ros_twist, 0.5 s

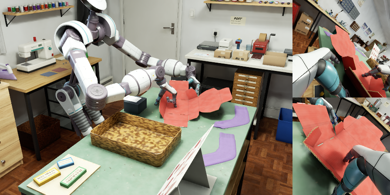R 644 -74 31, -16 -8 -98, 88 43 -18, 80, tips 22 -11 153, 21 124 154, 8 54 93. L 740 187 35, -36 -87 -34, -93 35 10, 82, tips 21 12 152, 21 -127 153, 9 -55 93. Base. Camera 1056 -1731 843, -29 87 -41, 95 32 0

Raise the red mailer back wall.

right_twist: {linear: {x: -0.001, y: 0.000, z: -0.001}, angular: {x: 0.00, y: 0.00, z: 0.00}}
right_gripper: {position: 0.080}
right_thumb: {thumb_x: -0.001, thumb_y: 0.001, thumb_z: 0.002}
right_index: {index_x: 0.001, index_y: 0.005, index_z: -0.001}
right_middle: {middle_x: 0.000, middle_y: 0.000, middle_z: 0.000}
left_twist: {linear: {x: 0.030, y: -0.084, z: -0.012}, angular: {x: -0.02, y: -0.01, z: 0.03}}
left_gripper: {position: 0.082}
left_thumb: {thumb_x: 0.000, thumb_y: 0.000, thumb_z: 0.000}
left_index: {index_x: 0.000, index_y: 0.000, index_z: 0.000}
left_middle: {middle_x: 0.000, middle_y: 0.000, middle_z: 0.000}
cmd_vel: {linear: {x: 0.000, y: 0.000}, angular: {z: 0.000}}
